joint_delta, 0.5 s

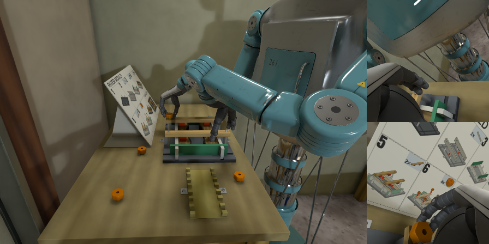R joints 9 12 -13 120 -18 -100 51, 427 -278 96, 1 0 -100, 74 -67 1, 23, tips 14 25 124, 27 64 125, 5 63 124. L joints 56 16 -65 94 91 -97 -78, 326 19 143, 0 0 -100, 86 50 0, 96, tips 15 9 124, 22 -103 125, 4 -103 126. Torso joints 384. Base. Camera 619 519 431, -28 -87 -41, -95 30 2

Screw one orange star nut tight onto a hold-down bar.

R521473490477448460553486t506538484i493475489m500488495 L501501501501501499501500t500499500i500500500m500500500 T499 B500500500
